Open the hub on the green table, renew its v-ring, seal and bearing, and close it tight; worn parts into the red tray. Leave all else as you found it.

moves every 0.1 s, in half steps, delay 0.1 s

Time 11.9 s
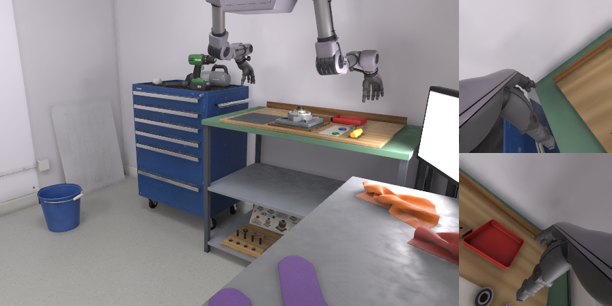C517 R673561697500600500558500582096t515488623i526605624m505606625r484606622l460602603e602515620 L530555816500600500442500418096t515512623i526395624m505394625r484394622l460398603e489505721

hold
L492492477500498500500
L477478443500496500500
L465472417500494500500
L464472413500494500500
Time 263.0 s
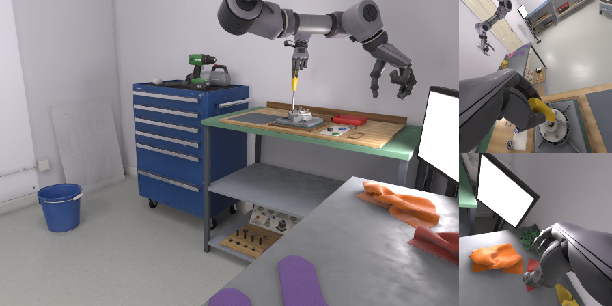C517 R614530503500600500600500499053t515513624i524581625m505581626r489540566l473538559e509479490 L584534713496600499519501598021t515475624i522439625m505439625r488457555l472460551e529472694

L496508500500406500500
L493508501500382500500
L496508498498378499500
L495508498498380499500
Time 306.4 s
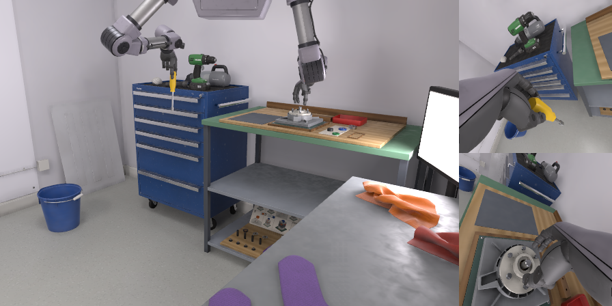C517 R592567706500600500464500593057t515511624i524583625m505583625r489540566l473538559e582522607 L431538713500600500500500400021t516475624i522438625m505439625r488457555l472460551e393498616

R502548502
R498542502
R498524500
R500516500
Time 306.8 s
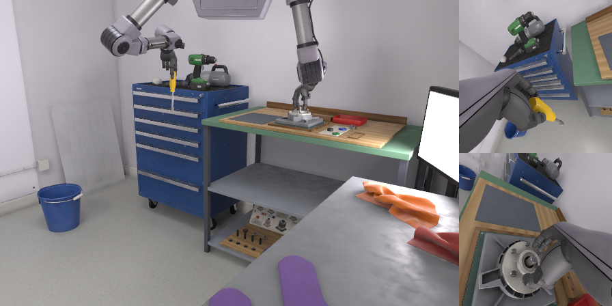C517 R592574707500600500464500593057t515511624i524583625m505583625r489540566l473538559e581523608 L431538713500600500500500400021t516475624i522438625m505439625r488457555l472460551e393498616

R500516500
R500510500 Lt504462484
hold
hold
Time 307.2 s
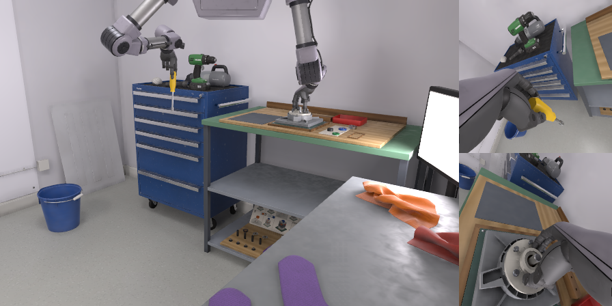C517 R592577707500600500464500593057t515511624i524583625m505583625r489540566l473538559e580523608 L431538713500600500500500400021t516475624i522438625m505439625r488457555l472460551e393498616

Rt500504500i500496500m500496500
Rt500506500i500495500m500495500
Ri500495500m500495500
Rt500505500i500495500m500495500
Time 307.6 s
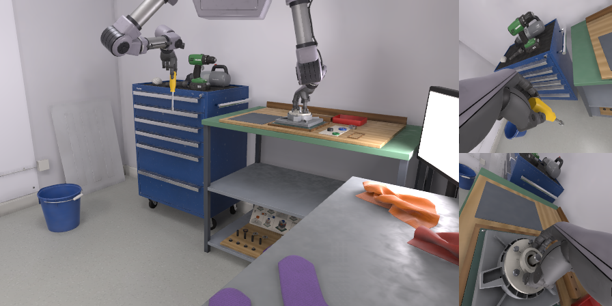C517 R593577706500600500464500593052t515513624i523579625m505581625r489540566l473538559e580523608 L431538713500600500500500400021t516475624i522438625m505439625r488457555l472460551e393498616

Rt500499500i500500501m500495500
R500502500t501508499i500496499m500497499
Rt502524495i499489498m500490497r500500498l500500498
Rt503539489i499482496m500484495r500500497
Rt504540487i498480496m500482494r500500497l500500497
Rt504541487i498478495m500479494r500500497 Lt503462484
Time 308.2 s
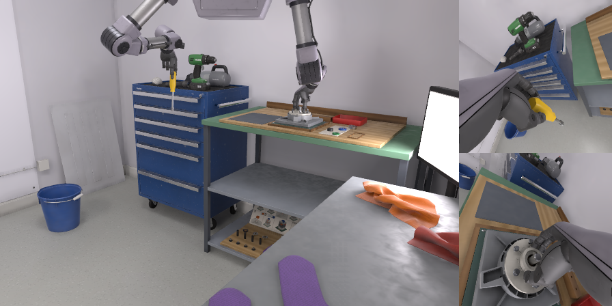C517 R593577706500600500464500593046t515517624i523577625m505577625r489540564l473538558e580523608 L431538713500600500500500400021t516475624i522438625m505439625r488457555l472460551e393498616

Rr500500497l500500498
Ri498478495r500500497l500500498
Rt504541486r500500497l500500498
R500500500
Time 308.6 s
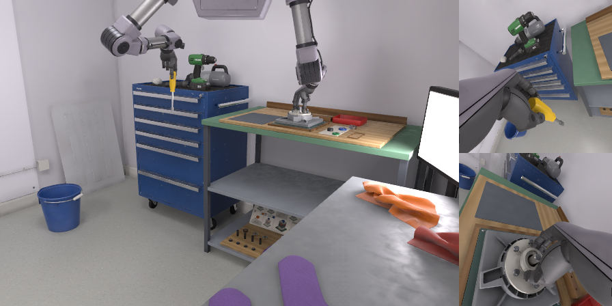C517 R592577706500600500464500593045t515517624i523577625m505577625r489540560l473538555e580523608 L431538713500600500500500400021t514474624i522439625m505438625r488457555l472460551e393498616

R500496500r500501498l500501498
R500488500
R502480502
R502482502m500479493r500501499l500501499
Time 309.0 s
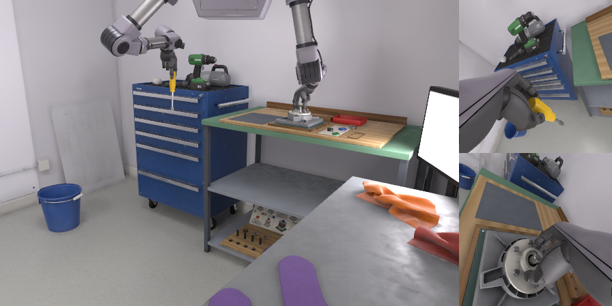C517 R592576706500600500464500593045t514517624i523577625m505577625r488541558l473539552e580523608 L431538713500600500500500400021t514474624i522439625m505438625r488457555l472460551e393498616

hold
R502490502
Rr500501499l500501499
hold
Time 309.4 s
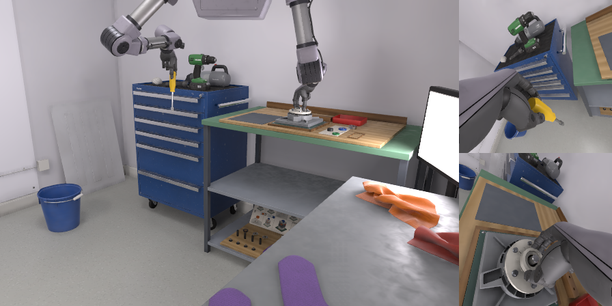C517 R593574706500600500464500593045t514517624i523576625m505577625r488542557l472540552e580523608 L431538713500600500500500400021t514474624i522439625m505438625r488457555l472460551e393498616

hold
R500494502500496500500
R500494502500494500500 Lt506462484i499518493m500522486
R500494502502502500500
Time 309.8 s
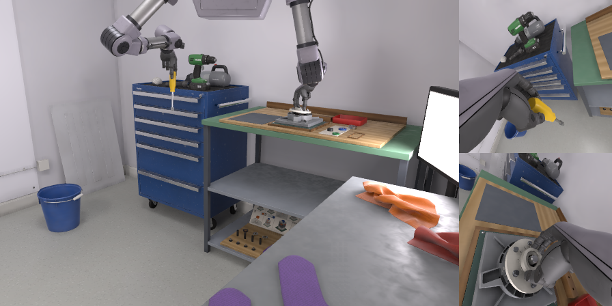C517 R593574706500600499463501593045t514517624i523577625m505577626r488542556l472540551e581523608 L431538713500600500500500400021t514474624i522439625m505438625r488457555l472460551e393498616

R498494500502510500500
R498492500502502500500
R500492500502492500500
R500492500502498500500
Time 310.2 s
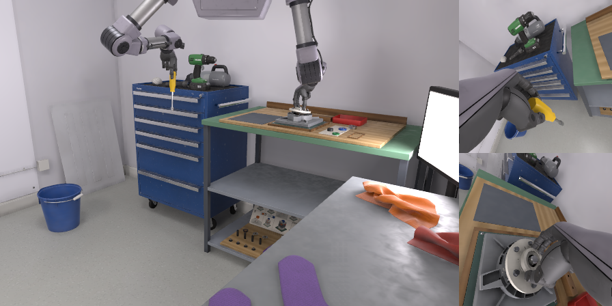C517 R592573706500600500465500594045t513517624i523576625m505577626r488542556l472540551e580523608 L431538713500600500500500400021t515475624i522439625m505438625r488457555l472460551e393498616

R498494500500508500500
R498498500500504500500
R502500500500496500500t506537487m500478492r500501500
R502500500t505538486m500480492
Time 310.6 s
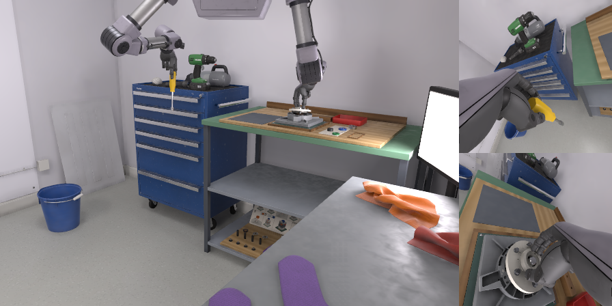C517 R592572707500600500466500594040t514520624i523573625m505577626r488542556l472540551e580523607 L431538713500600500500500400021t515475624i522439625m505438625r488457555l472460551e393498616

hold
hold
hold
R500476500
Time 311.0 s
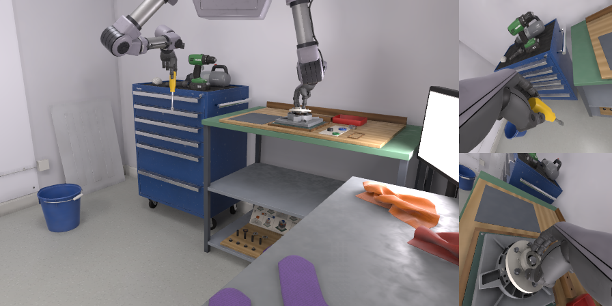C517 R593572706500600500464500593040t514520624i523574625m505577626r488543556l472540551e581523607 L431538713500600500500500400021t515475624i522439625m505438625r488457555l472460551e393498616

R500454500
R500442502t504538485i498481495m500480493
R506448502t502514495i499490498m500490499
R535470489500504500500t498477510i501509503m500511507r500499502l500499502
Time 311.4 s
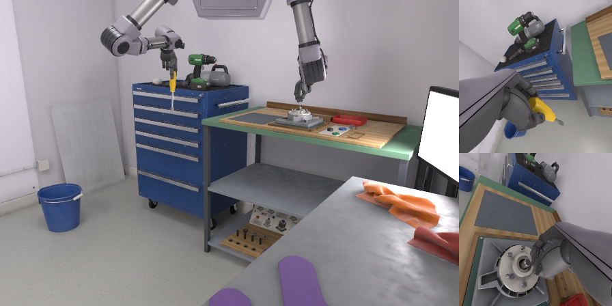C517 R593564707500600500464500593000t517552614i522559622m505556618r488543556l472540551e583522607 L431538713500600500500500400021t515475624i522439625m505438625r488457555l472460551e393498616

R539490485t498480510i501506503m500510507r501497510l501497509
Rt498486507i500502502m500505504
Rt499501502i500498501m500497501
Ri500495500m500495500
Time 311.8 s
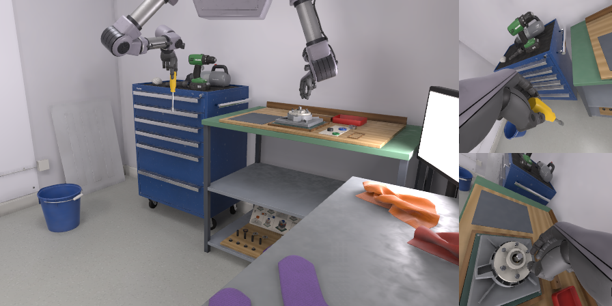C517 R598560705500600500466500594014t515534624i522564625m505563625r489540564l473537558e591519604 L432539713500600500500500400021t515475624i522439625m505438625r488457555l472460551e393498616

Rt500504500i500495500m500495500
Rt500504500i500495500m500495500
Rt500504500i500495500m500495500
Rt500504500i499495500m500495500
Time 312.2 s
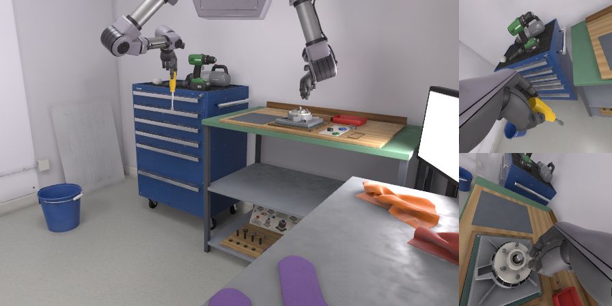C517 R598560705500600500466500594003t515539624i521558625m505556625r489540566l473537560e591519604 L431538713500600500500500400021t515475624i522439625m505438625r488457555l472460551e393498616

R517502493500514500500t500493500i500503500m500505500
R544506480500538500500t500489500i501508500m500510500
R565508467500556500500t500486500i501512500m500513500
R573508464500564500500t500488500i501512500m500511500
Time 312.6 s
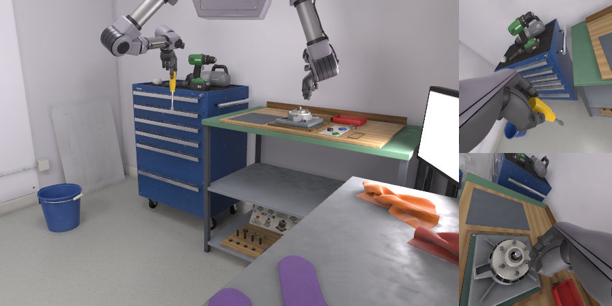C517 R602561703500600500478500597008t515536624i521558625m505559625r489540566l473537560e593518601 L431538713500600500500500400021t515475624i522439625m505438625r488457555l472460551e393498616

R573510466500566500500t500488500i501511500m500511500
R571510466500564498500t500489500i501511500m500511500
R556508473500550498500t500489500i501511500m500511500
R527502488500524498500t500490500i501509500m500509500
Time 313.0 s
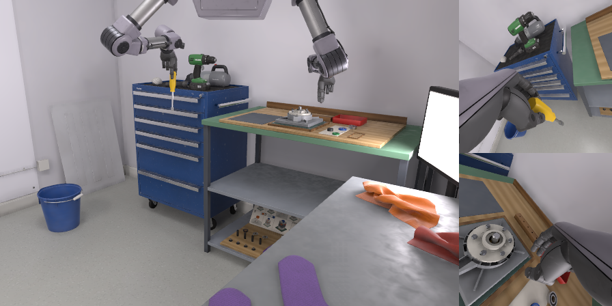C517 R617563696499600500524500597038t515521624i523573626m505574625r489540566l473537560e598513592 L431538713500600500500500400021t515475624i522439625m505438625r488457555l472460551e393498616

R506500499m500506500
R500500500
R500502498500500500500i500501500
hold
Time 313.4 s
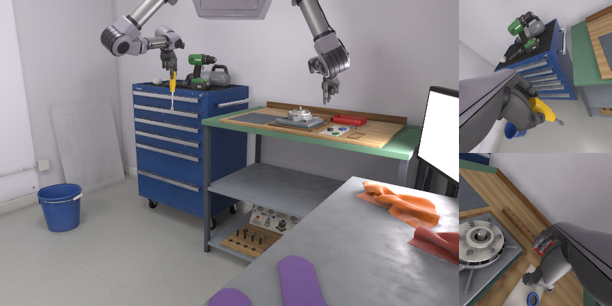C517 R621563694500600500535500594056t515511624i524582626m505583625r489540566l473537560e598513591 L431538713500600500500500400021t515475624i522439625m505438625r488457555l472460551e393498616

R500500500
R500496502 L500496500
R500486502e500488500 L500486500e500486500
R500472500e498472500 L500472500e502472500
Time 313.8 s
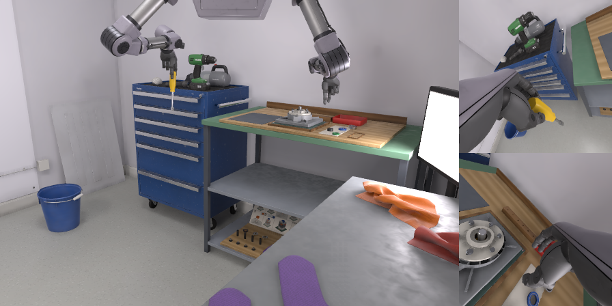C517 R621563694500600500535500594057t515511624i524583626m505583625r489540566l473537560e598512591 L431538713500600500500500400021t515475624i522439625m505438625r488457555l472460551e393498616

R500460500e500460500 L500460500e500458500
R500452500e504456498 L500450500e488446505
R500446500e506454499 L500446500e483442509
R500454500e502456498 L500454500e492450505
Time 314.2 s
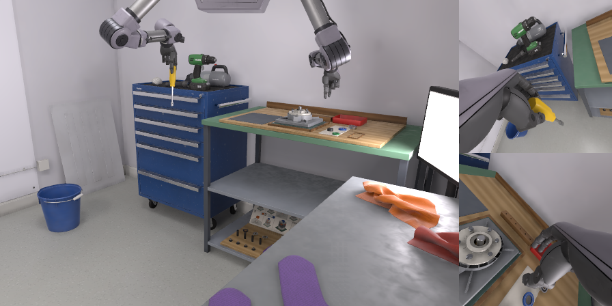C517 R621555694500600500535500594057t515511624i524583626m505583625r489540566l473537560e599505590 L431530713500600500500500400021t515475624i522439625m505438625r488457555l472460551e392489617

R500458500e500458500 L500458500e498456502
R500460500e498460500 L500460500e500460500
R500458500e498460500 L500458500e500460500
R500460500e498460500 L500460500e502460500
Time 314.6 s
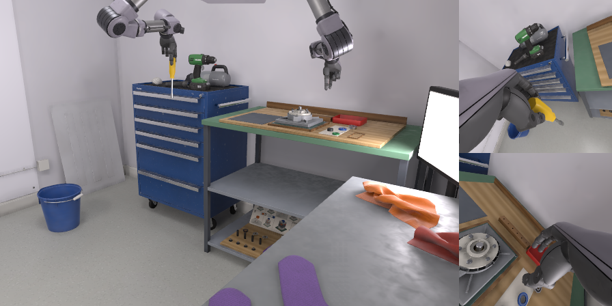C517 R621545694500600500535500594057t515511624i524583626m505583625r489540566l473537560e599496590 L431520713500600500500500400021t515475624i522439625m505438625r488457555l472460551e390479617

R500460500e498460500 L500460500e500460500
R500460500e498460500 L500460500e502460500
R500460500e498458500 L500458500e500458500
R500462500e496460500 L500460500e504462498
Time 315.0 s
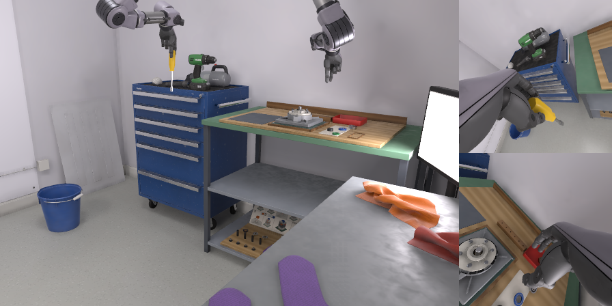C517 R621537694500600500535500594057t515511624i524583626m505583625r489540566l473537560e599487590 L431512713500600500500500400021t515475624i522439625m505438625r488457555l472460551e391471617

R500470500e492462501 L500468500e517472493
R500484500e492478501 L500484500e517488491
hold
hold
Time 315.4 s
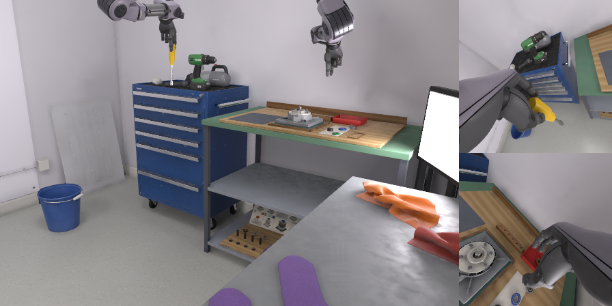C517 R621530694500600500535500594057t515511624i524583626m505583625r489540566l473537560e598479591 L431505713500600500500500400021t515475624i522439625m505438625r488457555l472460551e393465616

hold
hold
hold
B500500498
B499499492
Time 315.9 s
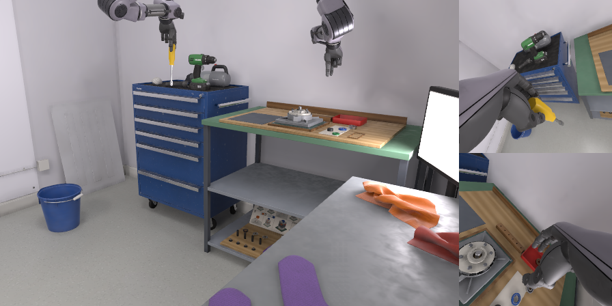C517 R621531694500600500535500594057t515511624i524583626m505583625r489540566l473537560e598480591 L431506713500600500500500400021t515475624i522439625m505438625r488457555l472460551e393465616

B498498483
B496497475
B495496467
B494494459
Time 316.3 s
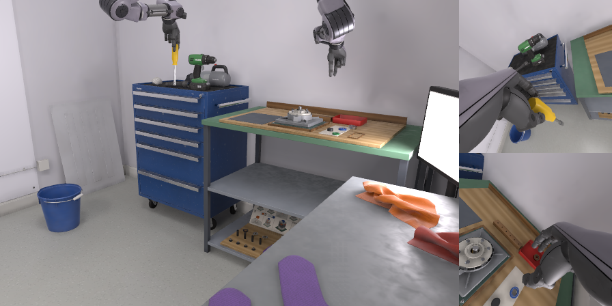C517 R625530688500600500539500592057t515511624i524583626m505583625r489540566l473537560e597480585 L436505715500600500495500400021t515475624i522439625m505438625r488457555l472460551e394465620

B493493452
B492493444
B491493438
B490492433
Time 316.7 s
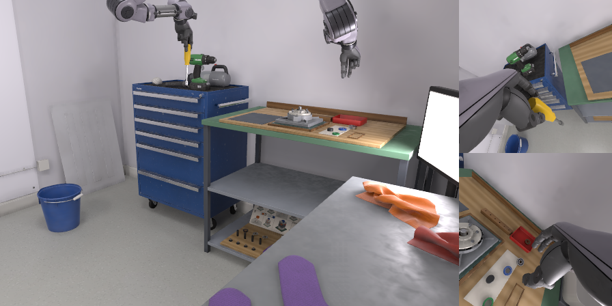C517 R635530667500600500551500586057t515511624i524583626m505583625r489540566l473537560e594480570 L452506720500600500481500402021t515475624i522439625m505438625r488457555l472460551e397465632

B489491428
B488490423
B488490420
B487490417
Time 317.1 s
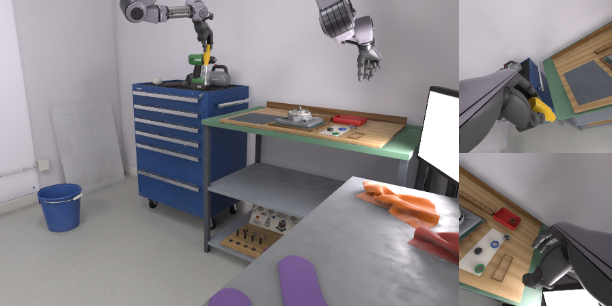C517 R645530634500600500568500573057t515511624i524583626m505583625r489540566l473537560e584479547 L477506724500600500461500408021t515475624i522439625m505438625r488457555l472460551e405465649

B487490416
B487490415
B487490414
B488490418
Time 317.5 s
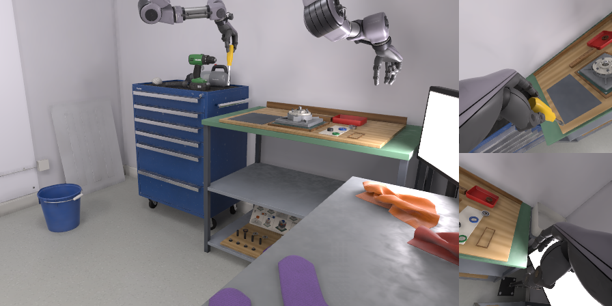C517 R647530592500600500584500554057t515511624i524583626m505583625r489540566l473537560e567479523 L507505721499600500440500420021t515475624i522439625m505438625r488457555l472460551e419465667

B488490420
B488490420
B489491424
B489492429
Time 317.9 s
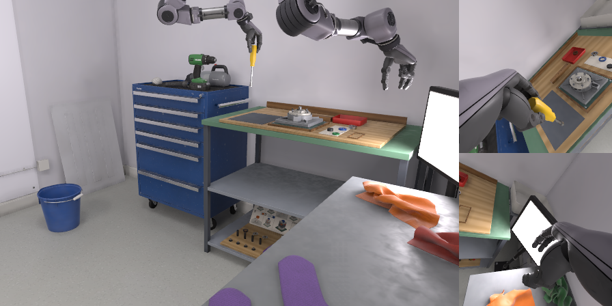C517 R640530553500600500595500532057t515511624i524583626m505583625r489540566l473537560e545479505 L535506712499600500422500437021t515475624i522439625m505438625r488457555l472460551e436465680

B490492434
B491492439
B492493446
B493494451
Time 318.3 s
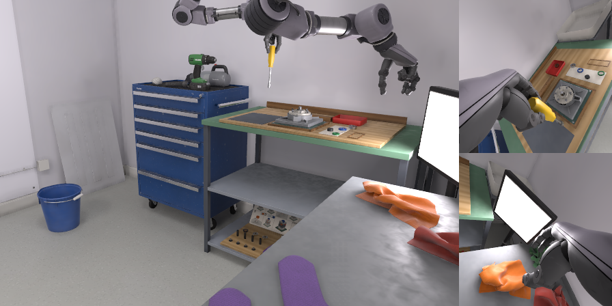C517 R627530522500600500599500513057t515511624i524583626m505583625r489540566l473537560e524479494 L555506699499600500411500454021t515475624i522439625m505438625r488457555l472460551e452465688

B494495460
B495496467
B497497476
B498498484
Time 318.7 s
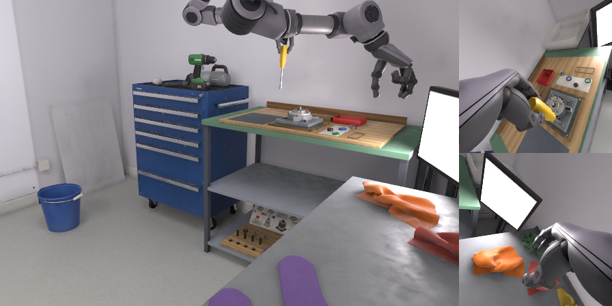C517 R615530505500600500600500500057t515511624i524583626m505583625r489540566l473537560e510479490 L567506689500600500406500466021t515475624i522439625m505438625r488457555l472460551e463465691

B499499492
hold
hold
hold
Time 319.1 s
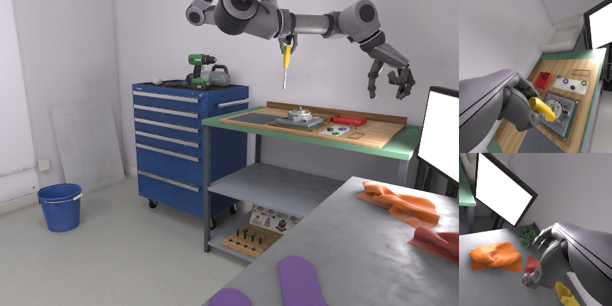C517 R612530501500600500600500497057t515511624i524583626m505583625r489540566l473537560e507480489 L570505686500600500405500469021t515475624i522439625m505438625r488457555l472460551e466465692

hold
L522510529498504499500
L547518557498508499500
L558520573499510497500
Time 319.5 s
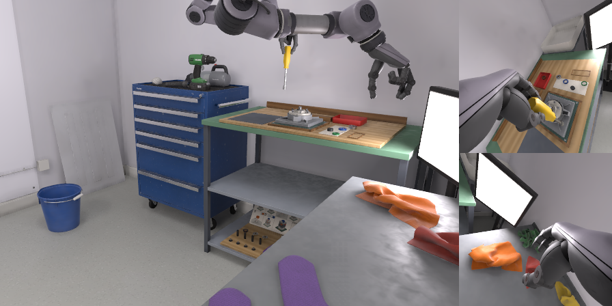C517 R612530500500600500600500497057t515511624i524583626m505583625r489540566l473537560e507480489 L571507688500600499405500470021t515475624i522439625m505438625r488457555l472460551e467462696

L557522569499510497500
L557522570499510497500
L559522571499510497500
L556526568499510497500
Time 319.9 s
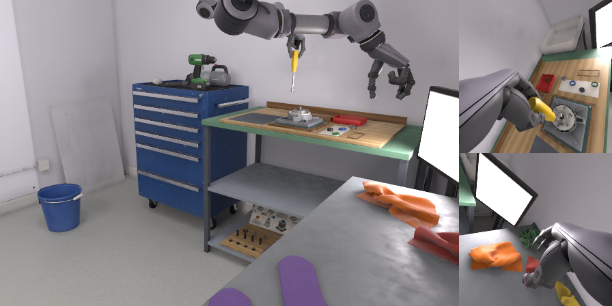C517 R612530501500600500600500497057t515511624i524583626m505583625r489540566l473537560e507480489 L583511703501600498403500477021t515475624i522439625m505438625r488457555l472460551e477457707

L551534564499510497500
L539556545499508497500
L520572524
L507560505
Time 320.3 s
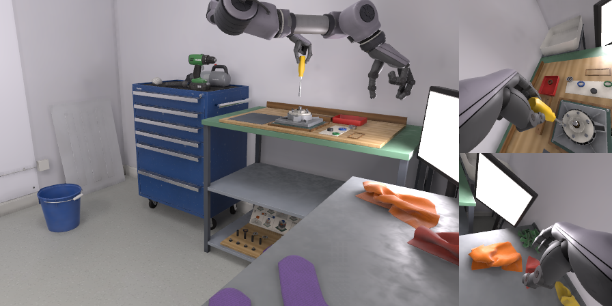C517 R612530501500600500600500497057t515511624i524583626m505583625r489540566l473537560e507480489 L594519716502600497401501484021t515475624i522439625m505438625r488457555l472460551e488465703

L501536503
L499514502
Lt506462485m500523486
hold
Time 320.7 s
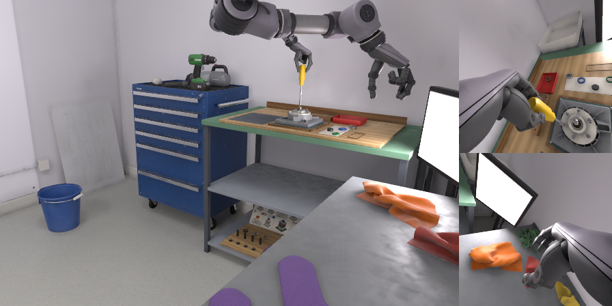C517 R612530501500600500600500497057t515511624i524583626m505583625r489540566l473537560e507480489 L595528717502600497401502484021t515475624i522439625m505438625r488457555l472460551e491471697

hold
hold
L500502500499538502500
L499504502499578502500
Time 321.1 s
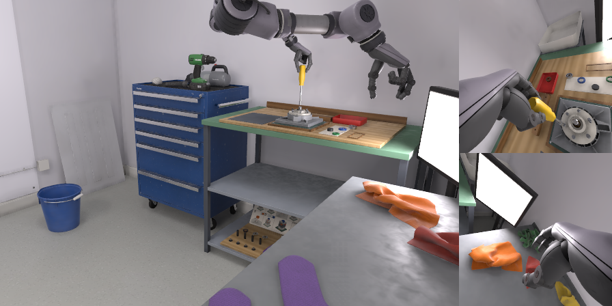C517 R612530501500600500600500497057t515511624i524583626m505583625r489540566l473537560e507480489 L595529717502600497401502484021t516475624i522439625m505439625r488457555l472460551e490472697

L501500507499596502500
L499500502497600501500
L499500497498604499500
L499500497498606499500
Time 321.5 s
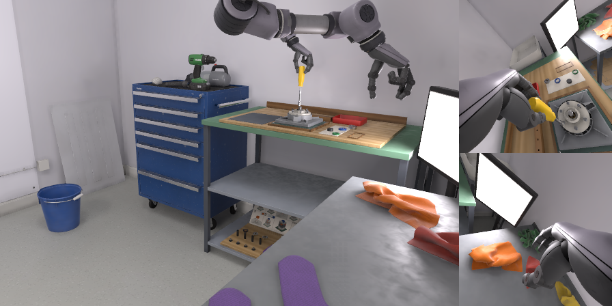C517 R612530501500600500600500497057t515511624i524583626m505583625r489540566l473537560e507480489 L594530718498600497410500544021t516475624i522439625m505439625r488457555l472460551e500466705

L501500498498608499500
L501502498497608501500
L501506498499606502500
L499510497501604503500
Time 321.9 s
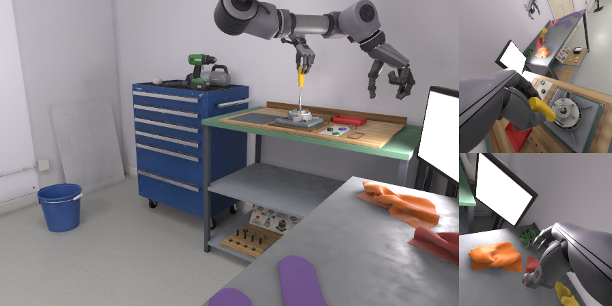C517 R612530501500600500600500497057t515511624i524583626m505583625r489540566l473537560e507480490 L594531718498600498468501595021t516475624i522439625m505439625r488457555l472460551e524468701

L500506496499576502500
L502500496498534504500
hold
hold
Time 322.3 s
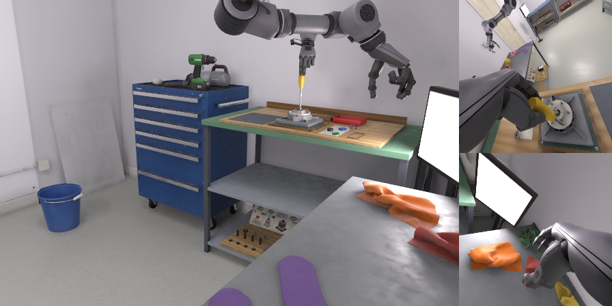C517 R612530501500600500600500497057t515511624i524583626m505583625r489540566l473537560e507480489 L594532717497600499520501598021t516475624i522438625m505439625r488457555l472460551e544465693

L499504502501500503500
L498508506500500504500
L498506504
hold
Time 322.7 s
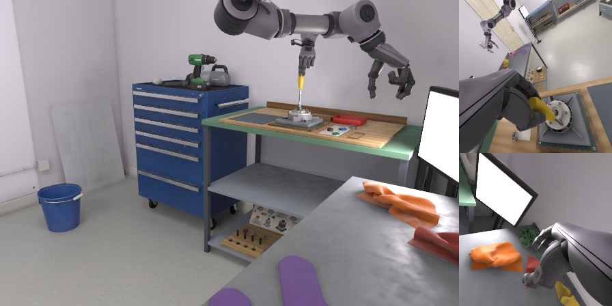C517 R612530501500600500600500497057t515511624i524583626m505583625r489540566l473537560e507480489 L594533718495600499520502598021t516475624i522439625m505439625r488457555l472460551e546464692

hold
L498500499t503462484i499517494
L498496499
L498494499
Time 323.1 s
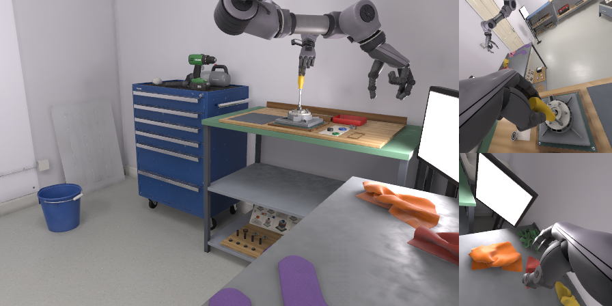C517 R612530501500600500600500497057t515511624i524583626m505583625r489540566l473537560e507480489 L593533718494600499520502598021t516475624i522439625m505439625r488457555l472460551e547464692

hold
hold
L501500498
hold
hold
